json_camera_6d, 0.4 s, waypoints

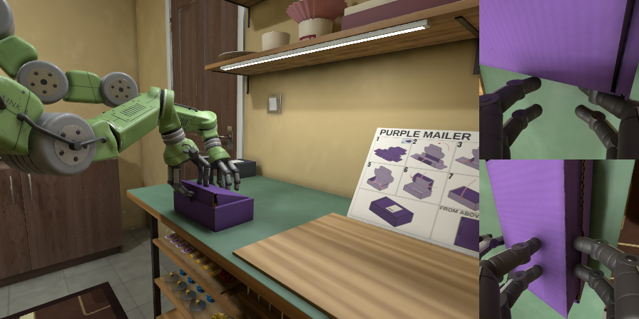R -131 80 784, 28 87 40, -71 47 -53, 35, tips 18 -27 146, 18 24 146, -18 25 146, -18 -29 146. L -43 102 906, 31 92 -24, -57 38 73, 41, tips 18 28 147, 18 -28 147, -18 -28 147, -18 28 147. Base. Camera 1136, 1 -99 -16
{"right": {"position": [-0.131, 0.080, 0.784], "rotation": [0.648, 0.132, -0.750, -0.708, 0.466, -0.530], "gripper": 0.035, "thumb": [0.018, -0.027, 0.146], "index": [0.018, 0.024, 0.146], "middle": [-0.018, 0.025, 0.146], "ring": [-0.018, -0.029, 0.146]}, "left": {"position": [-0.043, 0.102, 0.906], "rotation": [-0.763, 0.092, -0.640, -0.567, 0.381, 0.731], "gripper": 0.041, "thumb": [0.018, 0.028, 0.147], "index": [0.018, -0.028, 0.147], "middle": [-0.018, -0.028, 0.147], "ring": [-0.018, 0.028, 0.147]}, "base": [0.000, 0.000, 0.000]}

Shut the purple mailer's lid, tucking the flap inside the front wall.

{"right": {"position": [-0.133, 0.085, 0.783], "rotation": [0.648, 0.125, -0.751, -0.747, 0.295, -0.596], "gripper": 0.033, "thumb": [0.018, -0.027, 0.146], "index": [0.018, 0.024, 0.145], "middle": [-0.018, 0.023, 0.145], "ring": [-0.018, -0.025, 0.145]}, "left": {"position": [-0.042, 0.102, 0.906], "rotation": [-0.763, 0.092, -0.640, -0.567, 0.381, 0.730], "gripper": 0.041, "thumb": [0.018, 0.028, 0.147], "index": [0.018, -0.029, 0.147], "middle": [-0.018, -0.028, 0.147], "ring": [-0.018, 0.028, 0.147]}, "base": [0.000, 0.000, 0.000]}
